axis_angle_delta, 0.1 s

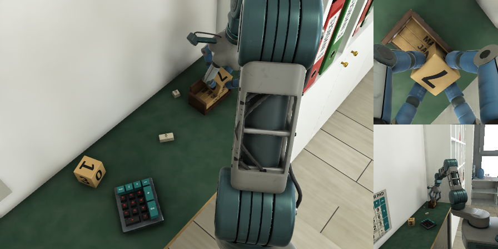R 487 -399 77, 24 -3 -97, -11 -99 0, 43, tips 0 -32 157, 31 0 158, 0 30 158, -31 0 157. Camera 145 165 765, 37 -45 -81, -79 -61 -3

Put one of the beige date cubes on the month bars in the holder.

position: 0.0 0.0 0.0; gripper: 2.8; thumb: 0.0 0.4 -0.1; index: -0.8 0.0 -0.2; middle: 0.0 -0.8 -0.2; ring: 0.7 0.0 -0.2
